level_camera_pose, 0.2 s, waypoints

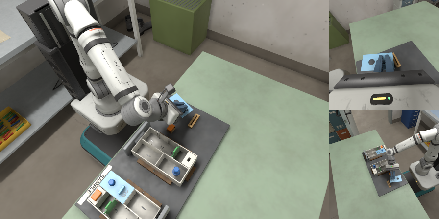R 41 627 425, 63 62 48, 60 1 -80, 7. Camera 722, -3 83 55, 100 4 0
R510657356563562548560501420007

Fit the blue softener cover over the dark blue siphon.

R510656353570562536545501411000
